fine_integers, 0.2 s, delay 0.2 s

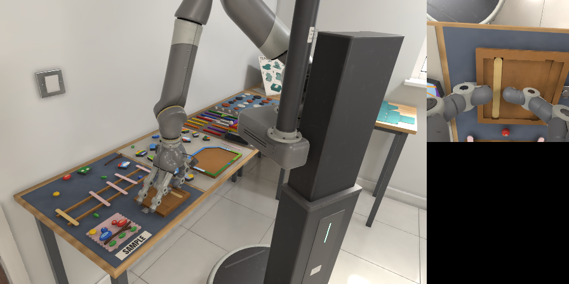R 194 386 829, 0 1 -100, -48 88 1, 13, tips 0 -19 157, 30 125 157, 0 17 160, -30 122 159. Base. Camera -552 644 1414, 78 -43 -45, -46 -88 4
19373,38604,82899,7807,-30420,-113,1315,0,-1941,15735,3034,12472,15702,0,1704,16030,-3034,12215,15938,0,0,0

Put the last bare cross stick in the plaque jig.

19645,42480,86315,7793,-30368,-208,1804,0,-2143,15842,3034,12441,15750,0,2004,16030,-3034,12521,15705,-1,0,1
